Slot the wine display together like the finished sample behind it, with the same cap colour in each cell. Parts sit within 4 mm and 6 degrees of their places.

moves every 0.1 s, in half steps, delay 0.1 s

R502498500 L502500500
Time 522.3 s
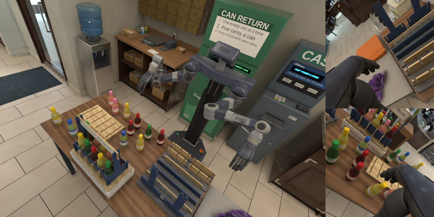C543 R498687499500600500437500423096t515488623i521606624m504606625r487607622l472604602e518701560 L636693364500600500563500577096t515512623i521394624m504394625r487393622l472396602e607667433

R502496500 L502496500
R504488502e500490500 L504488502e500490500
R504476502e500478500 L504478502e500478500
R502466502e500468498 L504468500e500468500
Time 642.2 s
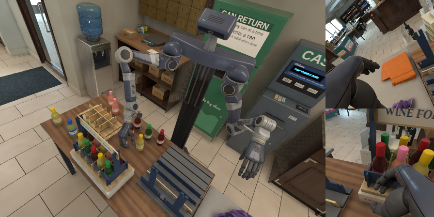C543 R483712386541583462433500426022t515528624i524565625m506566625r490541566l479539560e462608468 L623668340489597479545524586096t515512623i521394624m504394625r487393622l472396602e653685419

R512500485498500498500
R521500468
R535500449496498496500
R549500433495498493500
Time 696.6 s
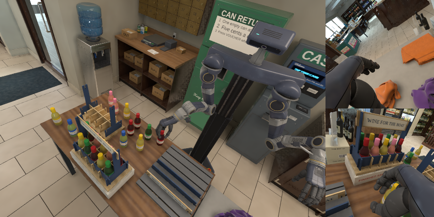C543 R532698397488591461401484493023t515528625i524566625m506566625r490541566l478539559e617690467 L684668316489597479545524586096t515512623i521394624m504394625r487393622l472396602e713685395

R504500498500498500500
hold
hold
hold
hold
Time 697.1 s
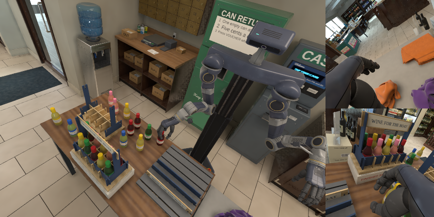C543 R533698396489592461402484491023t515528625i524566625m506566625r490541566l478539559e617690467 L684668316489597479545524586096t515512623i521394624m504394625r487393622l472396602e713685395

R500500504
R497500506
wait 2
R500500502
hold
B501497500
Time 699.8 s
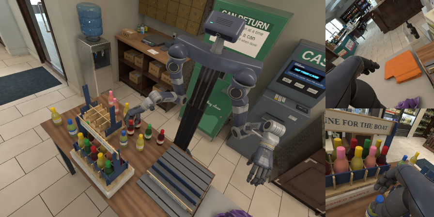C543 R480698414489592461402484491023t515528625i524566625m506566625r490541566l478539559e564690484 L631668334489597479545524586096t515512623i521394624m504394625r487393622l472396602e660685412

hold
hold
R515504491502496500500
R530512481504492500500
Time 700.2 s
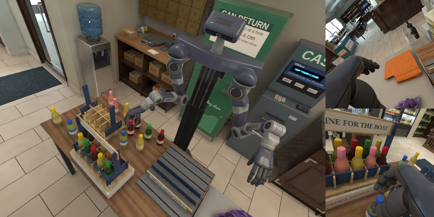C543 R481698413489592462402484491023t515528625i524566625m506566625r490541566l478539559e564690484 L631668334489597479545524586096t515512623i521394624m504394625r487393622l472396602e660685412

R550518467508486501500
R567520457510482501500
R576524449510480501500e510496505
R580526446510480501500
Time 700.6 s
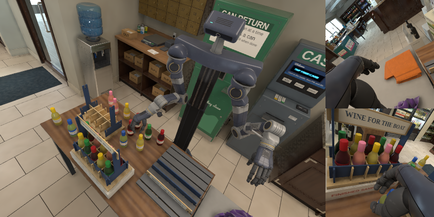C543 R493702405492594467404484478023t515528625i524566625m506566625r490541566l478539559e566689486 L631668334489597479545524586096t515512623i521394624m504394625r487393622l472396602e660685412

R580526446512480501500
R580526446512478501500
R580526446512478501500
R580526446512478499500
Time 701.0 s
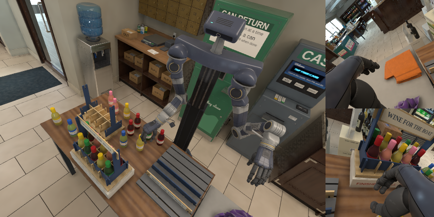C543 R512708392496597475409486462023t515528625i524566625m506566625r490541566l478539559e566689485 L631668334489597479545524586096t515512623i521394624m504394625r487393622l472396602e660685412

R580526446510478499500
R580526446510478501500
R582526446510478501500
R580524446510480501500
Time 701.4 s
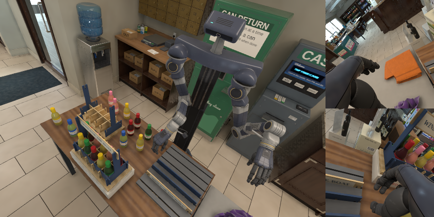C543 R530715380499599483416490446023t515528625i524566625m506566625r490541566l478539559e572686478 L631668334489597479545524586096t515512623i521394624m504394625r487393622l472396602e660685412

R580526446512480501500
R580526444510478501500e523476454
R580526446510478501500e517476453
R578526448510480501500e515472451
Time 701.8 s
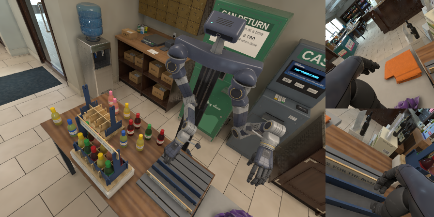C543 R548721367500600493427495432023t515528625i524566625m506566625r490541566l478539559e579680469 L631668334489597479545524586096t515512623i521394624m504394625r487393622l472396602e660685412

R569534453508482501500
R556542464506484501500
R532542481504490498500
R511536495
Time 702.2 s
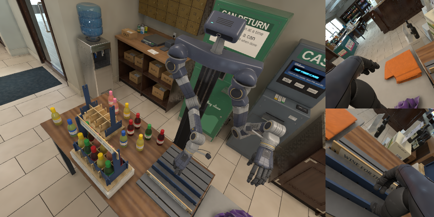C543 R563729358499600499436499423023t515528625i524566625m506566625r490541566l478539559e582675459 L631668333489597479545524586096t515512623i521394624m504394625r487393622l472396602e660685413

R502522502
hold
hold
hold
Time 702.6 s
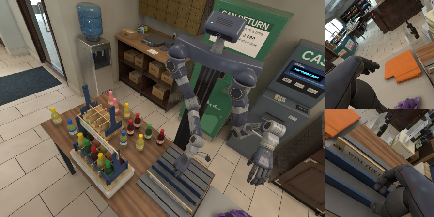C543 R563733357500600500436500423023t515528625i524566625m506566625r490541566l478539559e581675457 L631668334489597479545524586096t515512623i521394624m504394625r487393622l472396602e660685413

hold
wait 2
R498496504
hold
hold
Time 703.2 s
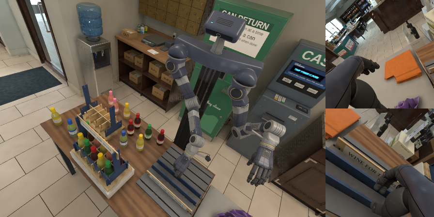C543 R563733357500600500436500423023t515528625i524566625m506566625r490541566l478539559e581675457 L631668334489597479545524586096t515512623i521394624m504394625r487393622l472396602e660685412

hold
R498516502
R498534504e501496492
R498544504
R500544502
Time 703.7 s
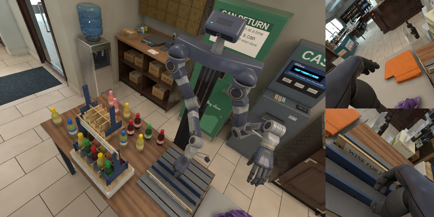C543 R563737358500600500436500423023t515528625i524566625m506566625r490541566l478539559e581674457 L631668334489597479545524586096t515512623i521394624m504394625r487393622l472396602e660685412

R498542504
R500532504
R500516502
R500504504
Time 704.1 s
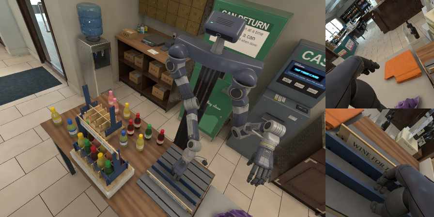C543 R563746357500600500436500423023t515528625i524566625m506566625r490541566l478539559e578675455 L631668334489597479545524586096t515512623i521394624m504394625r487393622l472396602e660685413

hold
hold
Rt500505500i500496500m500496500
Rt500506500i500495500m500495500
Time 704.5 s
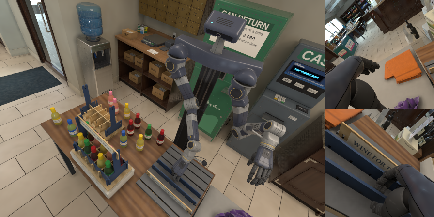C543 R563747358500600500436500423023t515528625i524566625m506566625r490541566l478539559e578675455 L631668334489597479545524586096t515512623i521394624m504394625r487393622l472396602e660685413

Ri500495500m500495500
Rt500505500i500495500m500495500
Rt500505500i500495500m500495500
Rt500505500i500495500m500495500
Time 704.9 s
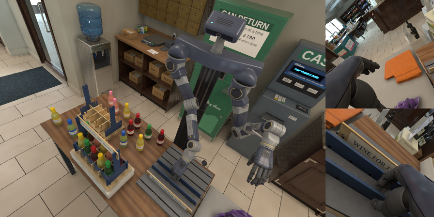C543 R563747358500600500436500423010t515535625i524559626m506560625r490541566l478539559e578675455 L631668334489597479545524586096t515512623i521394624m504394625r487393622l472396602e660685413

Rt500505500i500494500m500495500
Rt500505500i500494500m500495500
Rt500505498i499498499m500498499
Rt501514495i498495497m500495497r500500498l501501498
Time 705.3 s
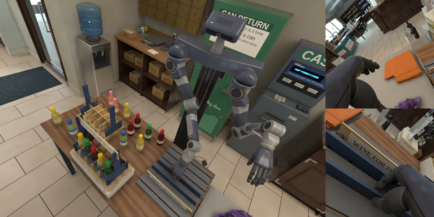C543 R563747358500600500436500423003t515537626i524555626m506555626r490541566l478539559e578675455 L631668334489597479545524586096t515512623i521394624m504394625r487393622l472396602e660685413

R500500502t502522491i497492496m499492495r500500497
Rt502522491i498490496m499491495l501501497
Ri498489496m499489495r500500497
Rr500500497l501500498
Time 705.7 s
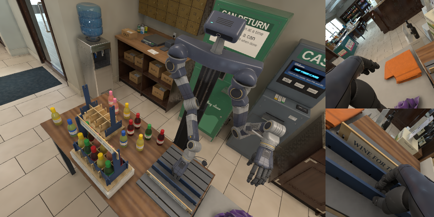C543 R563747357500600500436500423001t515540624i523555625m506555625r490541563l479540557e578675455 L631668334489597479545524586096t515512623i521394624m504394625r487393622l472396602e660685413

Rl500500498
R500490504r500500497l500500498
R500480504
R500460502t503521491r500501497l500501498
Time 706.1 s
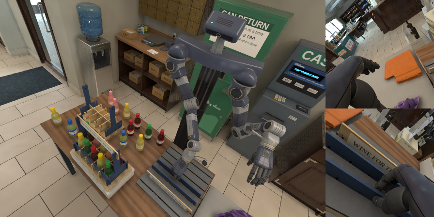C543 R563746358500600500436500423001t515539624i524555626m506555626r490541560l479540554e578675455 L631668334489597479545524586096t515512623i521394624m504394625r487393622l472396602e660685413

R500444502
R500444502
R500454504r500501498l500501498
R500474504
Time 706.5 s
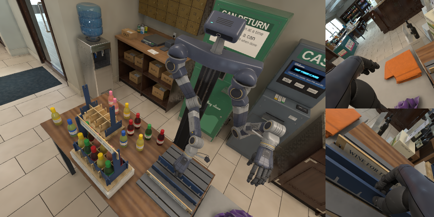C543 R563735357500600499436500423001t515540624i524555626m506555626r490541558l478541553e582673457 L631668334489597479545524586096t515512623i521394624m504394625r487393622l472396602e660685413

hold
hold
hold
R487486511
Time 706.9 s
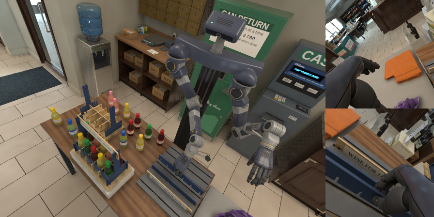C543 R563733357500600500436500423001t515540624i524555626m506555626r490542556l478542551e583673457 L631668334489597479545524586096t515512623i521394624m504394625r487393622l472396602e660685413

R474474519500500502500
R459460528
R446450535e500512522
R440444540e498512522
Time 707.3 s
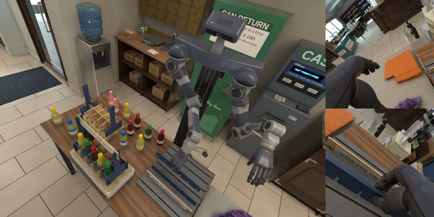C543 R556726362499600499436499423001t515540624i524555626m506555626r490542556l478542551e584674460 L631668334489597479545524586096t515512623i521394624m504394625r487393622l472396602e660685413

R437438542e498508516
R435438544
R435438542
R435438542
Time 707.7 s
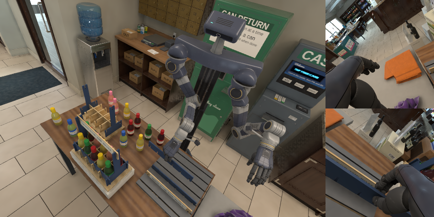C543 R542713370499600499436499423001t515540624i524555626m506555626r490542556l478542551e583676465 L631668334489597479545524586096t515512623i521394624m504394625r487393622l472396602e660685412

R435438542500500500500
R440442540
R448448537e492498483
R459460528e492500483
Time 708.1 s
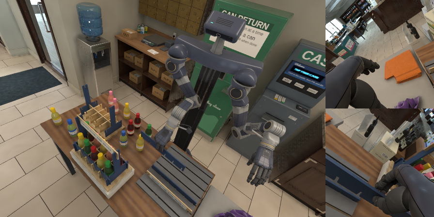C543 R528700379499600499436499423000t515540624i524555626m506555626r490542556l478542551e583675463 L631668334489597479545524586096t515512623i521394624m504394625r487393622l472396602e660685412

R472474519
R487486511
hold
hold
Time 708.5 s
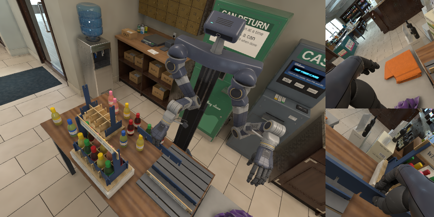C543 R523695382499600499437499423000t515540624i524555626m506555626r490542556l478542551e582675460 L631668334489597479545524586096t515512623i521394624m504394625r487393622l472396602e660685412

hold
hold
Re479518506
Re459534512
Re453534511
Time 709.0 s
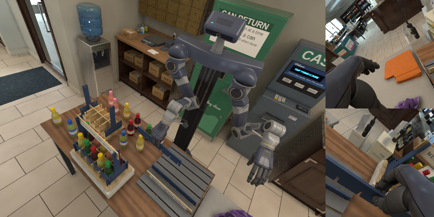C543 R524695382499600499436499423000t515540624i524555626m506555626r490542556l478542551e580677461 L631668334489597479545524586096t515512623i521394624m504394625r487393622l472396602e660685412

Re453530509
Re455526507
hold
hold
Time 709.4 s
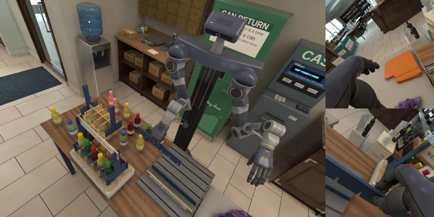C543 R523695382499600500436499423000t515540624i524555626m506555626r490542556l478542551e570684463 L631668334489597479545524586096t515512623i521394624m504394625r487393622l472396602e660685412

hold
Re512494497
R498498504e537480492
Re554466487
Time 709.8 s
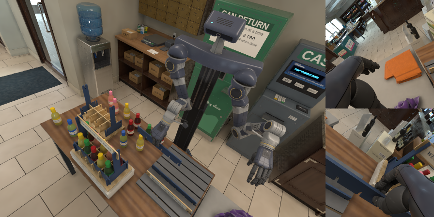C543 R523695382499600499436499423000t515540624i524555626m506555626r490542556l478542551e570684463 L631668334489597479545524586096t515512623i521394624m504394625r487393622l472396602e660685413

R500498502e558460486
Re558454486
Re556450484
Re554446481
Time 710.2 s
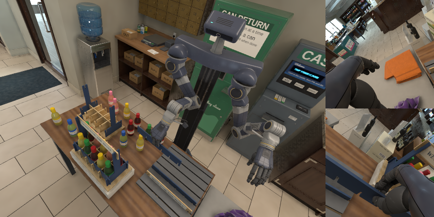C543 R523695382499600499436499423000t515540624i524555626m506555626r490542556l478542551e582675460 L631668334489597479545524586096t515512623i521394624m504394625r487393622l472396602e660685413

Re550442481
Re531458487
Rt502520492m499489494r500501500
hold
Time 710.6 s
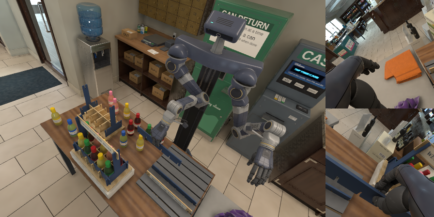C543 R523695382499600499436499423000t515540624i524555626m506555626r490542556l478542551e592664456 L631668333489597479545524586096t515512623i521394624m504394625r487393622l472396602e660685413

hold
Re492512503
Re473538511
Re456556518
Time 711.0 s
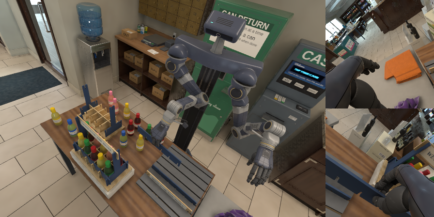C543 R523695382499600500436499423001t515539624i524555626m506555625r490543556l478542551e591665457 L631668334489597479545524586096t515512623i521394624m504394625r487393622l472396602e660685413

Re448558519
Re444552516
Re442546514
Re442540512
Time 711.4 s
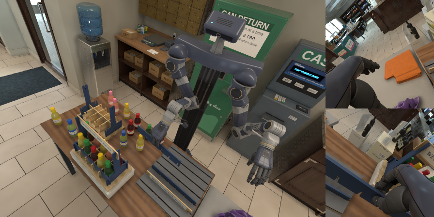C543 R523695382499600499436499423001t515539624i524555626m506555625r490543556l478542551e580677461 L631668334489597479545524586096t515512623i521394624m504394625r487393622l472396602e660685412

Re445534510
Re449528509
hold
Re488508503
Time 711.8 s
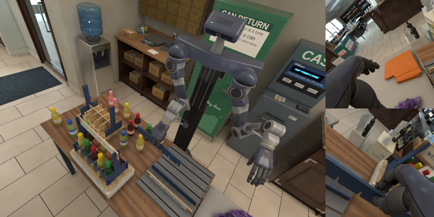C543 R523695382499600500436499423001t515539624i524555626m506555625r490543556l478542551e568685463 L631668334489597479545524586096t515512623i521394624m504394625r487393622l472396602e660685413

R500498504
hold
hold
R492500521
R481500544e501508526
